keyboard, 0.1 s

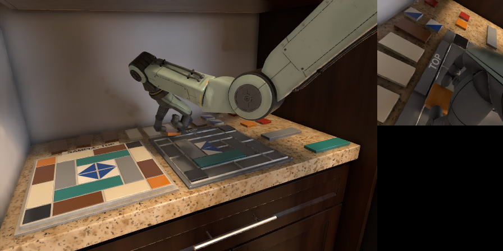R -68 305 827, -19 97 13, 91 12 40, 25, tips 23 25 130, 23 85 131, 8 54 76, -13 52 68. Base. Camera 341, -1 32 95, 100 3 0

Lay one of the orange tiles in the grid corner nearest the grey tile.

> a8 f2 s6 x15
